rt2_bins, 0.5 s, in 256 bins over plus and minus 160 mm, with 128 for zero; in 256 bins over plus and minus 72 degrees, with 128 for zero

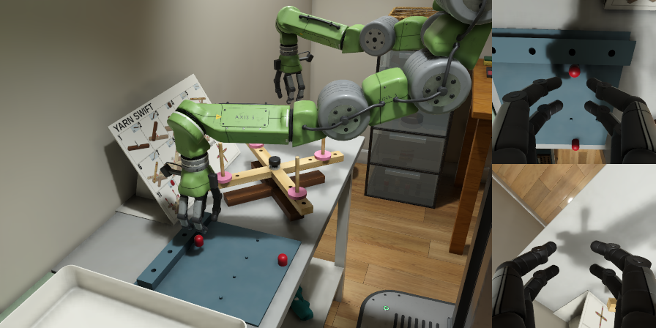R 557 -332 145, 0 0 -100, -72 70 0, 45, tips 19 -30 147, 18 30 147, -18 30 146, -18 -30 146. L 573 324 82, 0 0 -100, -5 -100 0, 32, tips 19 24 147, 18 -24 147, -18 -23 146, -18 24 146. Base. Camera 143 1050 703, 34 -80 -49, -93 -36 -5

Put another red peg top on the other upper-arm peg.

0 128 128 128 128 128 128 164 128 128 128 128 128 128 128 128 128 128 128 128 128 128 97 128 128 128 190 128 128 128 128 128 128 128 128 128 128 128 128 128 128 128
